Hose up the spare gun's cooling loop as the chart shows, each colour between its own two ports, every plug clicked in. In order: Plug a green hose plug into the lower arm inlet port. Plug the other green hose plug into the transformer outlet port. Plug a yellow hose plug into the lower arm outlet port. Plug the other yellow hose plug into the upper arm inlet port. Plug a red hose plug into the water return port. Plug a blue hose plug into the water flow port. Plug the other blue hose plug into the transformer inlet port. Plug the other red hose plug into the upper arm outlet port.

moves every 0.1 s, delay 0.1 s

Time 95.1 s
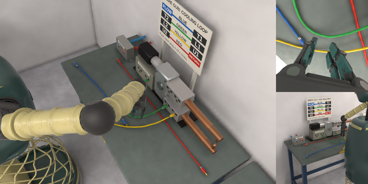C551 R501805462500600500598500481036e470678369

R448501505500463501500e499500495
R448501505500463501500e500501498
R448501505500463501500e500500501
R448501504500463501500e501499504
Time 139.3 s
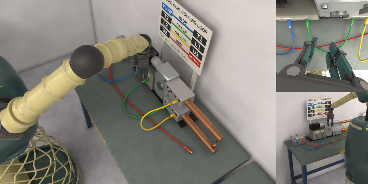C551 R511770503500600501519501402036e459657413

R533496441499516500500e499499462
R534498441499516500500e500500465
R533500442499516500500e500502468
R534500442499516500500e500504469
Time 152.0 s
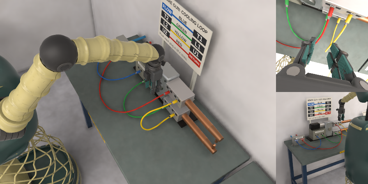C551 R521754468499600500552500415042e441639404

R495495497
hold
hold
hold
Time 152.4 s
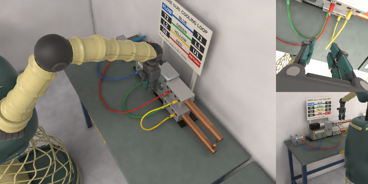C551 R519752467499600499552500415042e437636401

hold
hold
hold
hold
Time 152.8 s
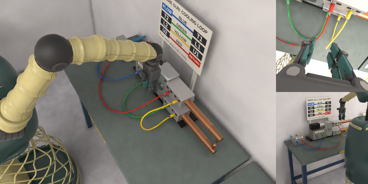C551 R519752467499600499552500415042e438636401

hold
hold
hold
hold
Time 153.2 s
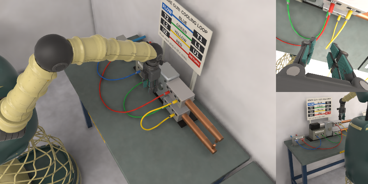C551 R519752467499600499552500415042e438637401

done
